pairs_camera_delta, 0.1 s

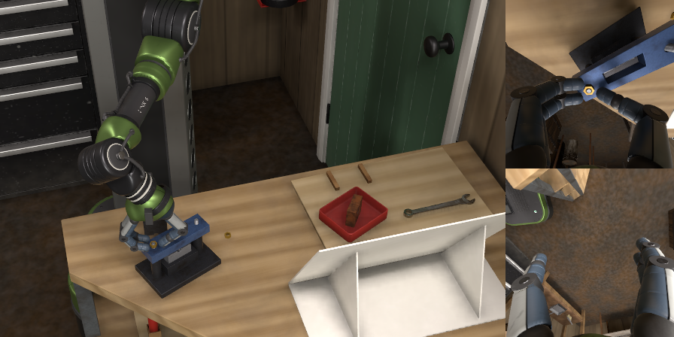R -563 103 1521, 0 74 68, -8 67 -73, 126, tips 0 -75 146, 12 74 147, -12 74 147. L -194 153 1590, -1 75 66, 100 -3 5, 16, tips 0 17 130, 12 -16 131, -12 -16 131. Base. Camera 1285, 0 -74 -67

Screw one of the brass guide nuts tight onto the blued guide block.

R: position x=+0 y=+0 z=+0 | L: position x=+1 y=-1 z=+1 rotation rx=+0.6 ry=-22.5 rz=-20.6 grip=-10 thumb thumb_x=+0 thumb_y=-5 thumb_z=+0 index index_x=+0 index_y=+5 index_z=+0 middle middle_x=+0 middle_y=+5 middle_z=+0 | base forward=+0 left=+0 turn_left=+0.0
